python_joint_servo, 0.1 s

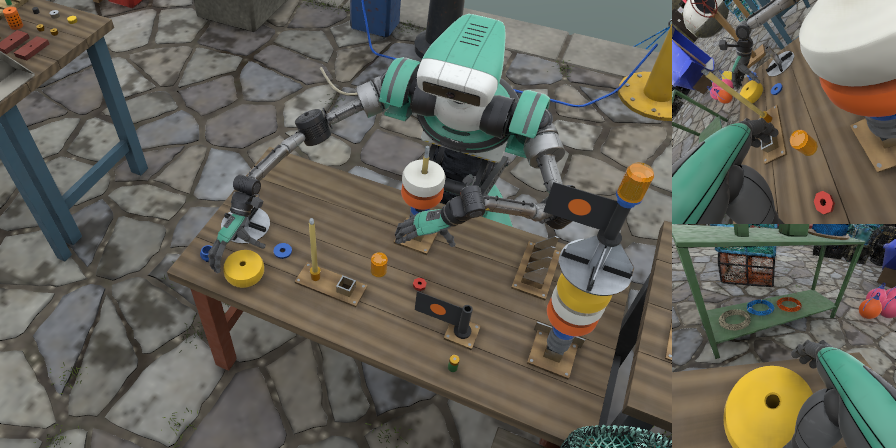R joints 89 47 -45 52 68 -51 34, 807 -424 54, 23 43 -87, 87 -49 -1, 96, tips 15 -30 112, 21 122 114, 4 123 114, -13 124 110, -29 118 92. L joints 103 36 -54 91 95 -85 -27, 608 67 184, 0 1 -100, -18 98 1, 96, tips 15 25 116, 21 -118 116, 4 -119 118, -12 -119 114, -27 -113 96. Torso joints 31. Base. Camera 1692 352 1523, -58 -30 -76, -44 90 -2
right.servo_j([1.558, 0.823, -0.794, 0.915, 1.181, -0.882, 0.593])
right.gripper.move(0.096)
right.move_thumb(0.015, -0.030, 0.112)
right.move_index(0.021, 0.122, 0.114)
right.move_middle(0.004, 0.123, 0.114)
right.move_ring(-0.013, 0.124, 0.110)
right.move_little(-0.029, 0.118, 0.092)
left.servo_j([1.802, 0.628, -0.949, 1.594, 1.661, -1.479, -0.479])
left.gripper.move(0.096)
left.move_thumb(0.015, 0.025, 0.116)
left.move_index(0.021, -0.118, 0.116)
left.move_middle(0.004, -0.119, 0.118)
left.move_ring(-0.012, -0.119, 0.114)
left.move_little(-0.027, -0.113, 0.096)
torso.move(0.031)
base.move(0.000, 0.000, 0.000)

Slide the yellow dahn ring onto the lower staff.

right.servo_j([1.541, 0.794, -0.801, 0.895, 1.157, -0.848, 0.612])
right.move_thumb(0.015, -0.027, 0.115)
right.move_index(0.021, 0.118, 0.117)
right.move_middle(0.004, 0.118, 0.118)
right.move_ring(-0.013, 0.119, 0.114)
right.move_little(-0.028, 0.113, 0.096)
left.move_middle(0.004, -0.118, 0.118)
left.move_ring(-0.013, -0.119, 0.114)
left.move_little(-0.028, -0.116, 0.093)
